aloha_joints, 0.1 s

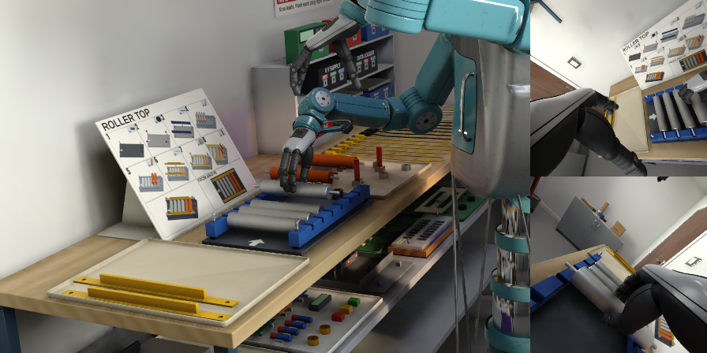R joints 23 24 -21 98 63 -62 -41, 484 -112 79, 15 26 -95, 47 83 30, 28, tips 17 25 124, 20 68 125, 5 68 125. L joints 110 33 -85 129 71 -95 93, 412 89 336, 0 0 -100, -100 0 0, 96, tips 15 12 123, 21 -106 124, 4 -106 125. Torso joints 363. Base. Camera 516 1801 623, 2 -97 -26, -100 0 -8
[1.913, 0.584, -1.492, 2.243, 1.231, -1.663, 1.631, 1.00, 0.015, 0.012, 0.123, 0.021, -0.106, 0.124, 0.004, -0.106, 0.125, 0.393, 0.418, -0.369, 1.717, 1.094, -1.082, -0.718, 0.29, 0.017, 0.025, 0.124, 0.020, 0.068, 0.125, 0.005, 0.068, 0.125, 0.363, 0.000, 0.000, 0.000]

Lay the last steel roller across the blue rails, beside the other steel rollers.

[1.913, 0.584, -1.492, 2.244, 1.231, -1.663, 1.631, 1.00, 0.015, 0.012, 0.123, 0.021, -0.106, 0.124, 0.004, -0.106, 0.125, 0.393, 0.413, -0.374, 1.683, 1.110, -1.068, -0.757, 0.13, 0.019, 0.052, 0.115, 0.021, 0.050, 0.120, 0.005, 0.060, 0.122, 0.363, 0.000, 0.000, 0.000]
